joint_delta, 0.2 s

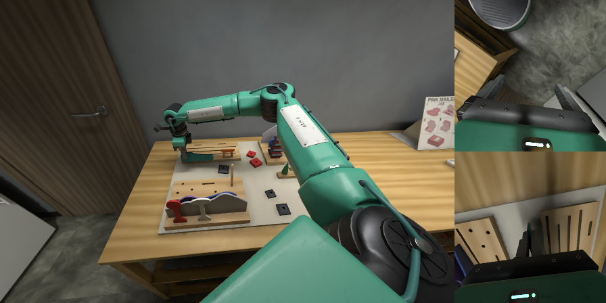R joints 101 31 -110 80 -79 78 -14, 686 -191 97, 0 0 -100, 87 -50 1, 6. L joints 117 74 -95 124 107 -103 51, 431 364 255, 0 0 -100, 0 100 0, 110. Torso joints 543. Base. Head -34 39. Camera 125 -48 565, 64 -44 -63, -57 -82 0

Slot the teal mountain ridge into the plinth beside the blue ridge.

R516505501586496507579495 L500500500499500500500500 B500500500
